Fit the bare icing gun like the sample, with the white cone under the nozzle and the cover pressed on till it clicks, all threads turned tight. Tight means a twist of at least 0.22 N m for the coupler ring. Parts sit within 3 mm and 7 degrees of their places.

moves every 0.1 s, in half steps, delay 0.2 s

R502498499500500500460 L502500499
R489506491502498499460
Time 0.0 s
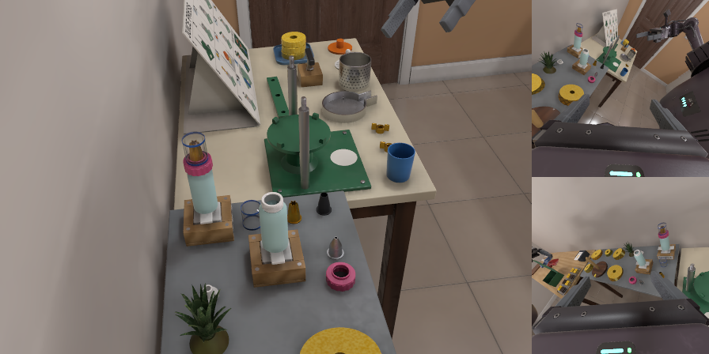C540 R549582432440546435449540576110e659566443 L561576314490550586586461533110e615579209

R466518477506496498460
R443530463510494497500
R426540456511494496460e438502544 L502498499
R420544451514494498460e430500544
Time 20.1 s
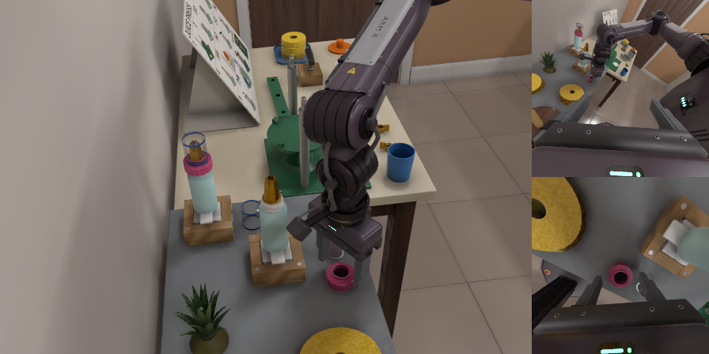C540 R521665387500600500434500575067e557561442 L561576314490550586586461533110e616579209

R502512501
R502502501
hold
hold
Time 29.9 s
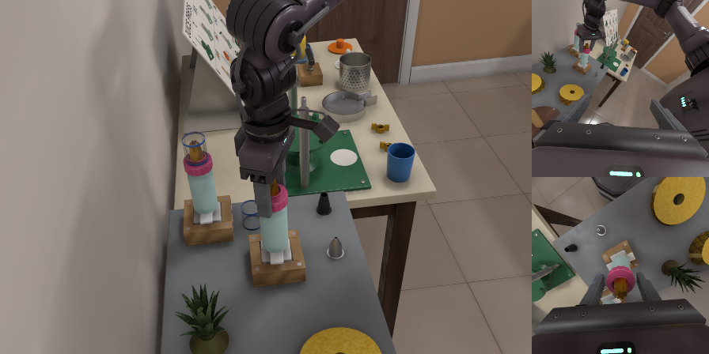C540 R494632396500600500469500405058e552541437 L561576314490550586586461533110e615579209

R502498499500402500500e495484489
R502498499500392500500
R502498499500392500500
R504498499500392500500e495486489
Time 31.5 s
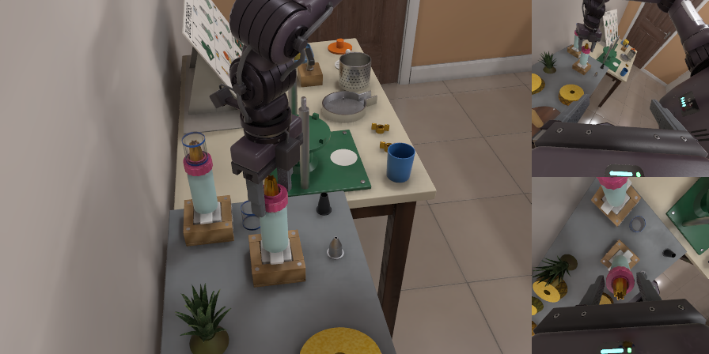C540 R494632396500600500551499586058e552534434 L561576314490550586586461533110e616579209

R502498499500392500500
R502500501500392500500e496500495
R502498499498392501500e498506499
R504500499500392500500
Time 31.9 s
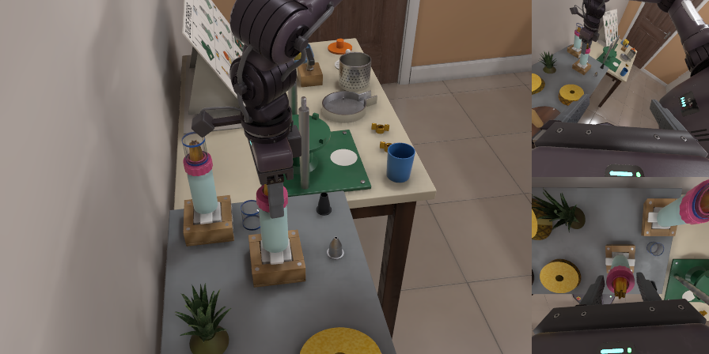C540 R494632396500600500471500596058e552534434 L561576314490550586586461533110e615579209

R502498501500418500500
R502498499500462500500
R502498499500490500500
hold
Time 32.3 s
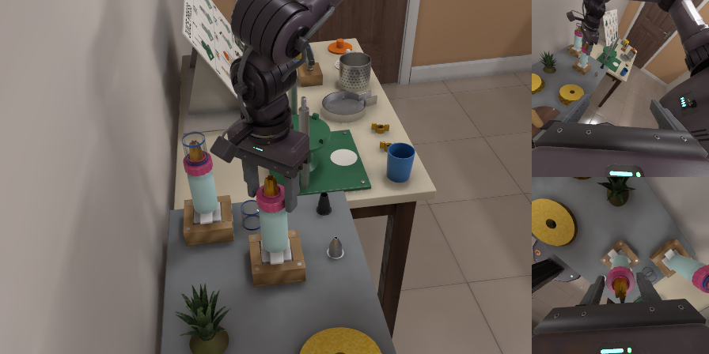C540 R494632396500600500413500550058e552534434 L561576314490550586586461533110e615579209

R502498501500500500479
hold
hold
hold
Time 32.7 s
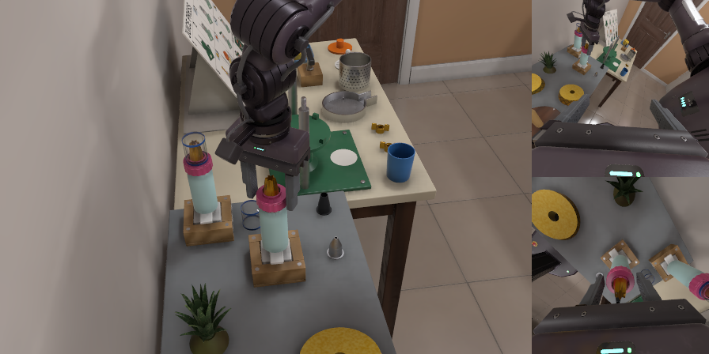C540 R494632396500600500411500546058e552534434 L561576314490550586586461533110e615579209

hold
hold
R502498499500526500500
R502498499500570500500
R502500499500600500500
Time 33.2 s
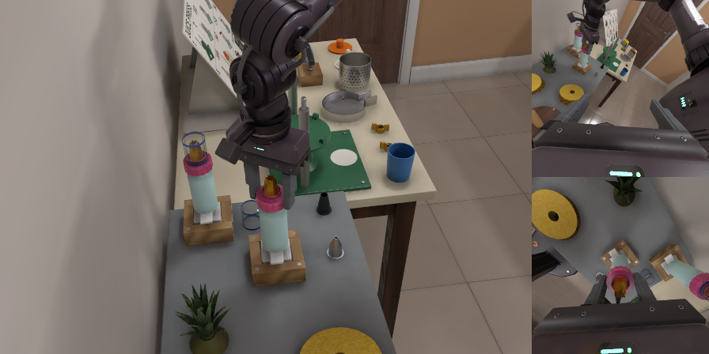C540 R494632396500600500411500546047e552534434 L561576314490550586586461533110e615579209

R502500499501608502500
R502500499501608502500
R502500499500610500500e499512502
R502500501500610500500
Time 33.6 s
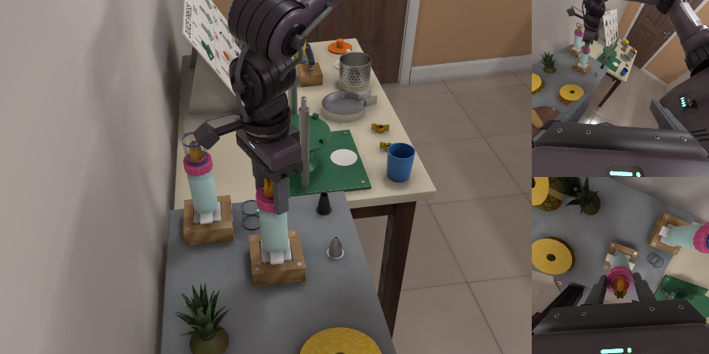C540 R494632396500600500458500591047e552537435 L561576314490550586586461533110e615579209

R502500501500610500500
R502500499500610500500e498514501
R502500499502608499500e496498495
R502500499502608499500
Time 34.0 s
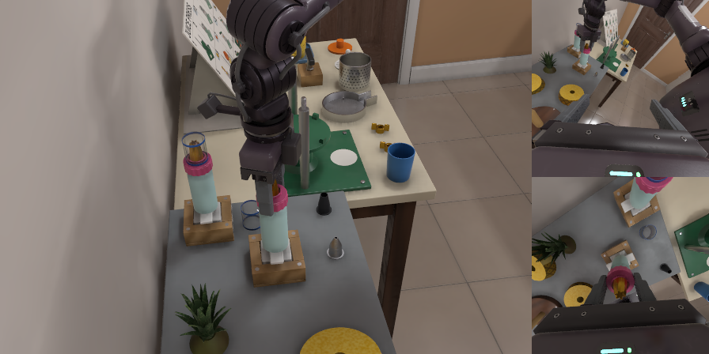C540 R494632396500600500540500592047e552541437 L561576314490550586586461533110e616579209

R502500501500610500500e497502497
R502500501500610500500e496492493
R502500501502610499500
R502500499502610499500e494504494
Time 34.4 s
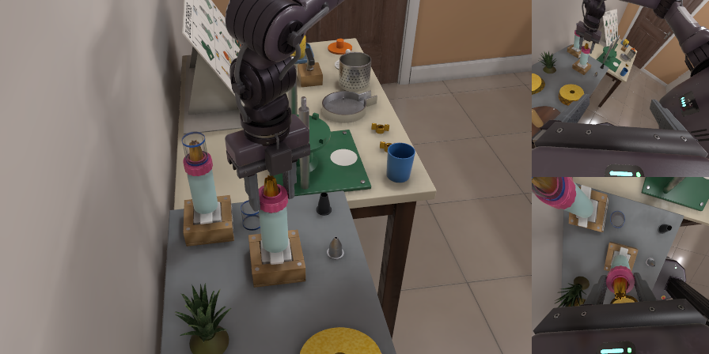C540 R494632396500600500595500532047e552541437 L561576314490550586586461533110e615579209

R502500501500610500500e496498495
R502500501500608500500
R502500501500608500500e497502497
R502500501500610500500e496496495
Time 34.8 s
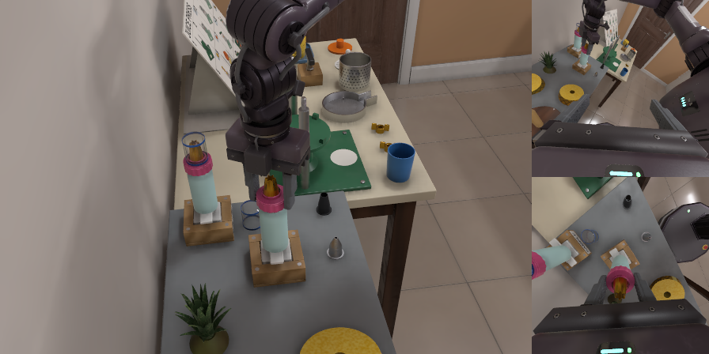C540 R494632396500600500587500451047e552540436 L561576314490550586586461533110e615579209

R504500501500610500500
R504500499500610500500e494506494
R502500499500610500500e496496495
R502500499500584500500
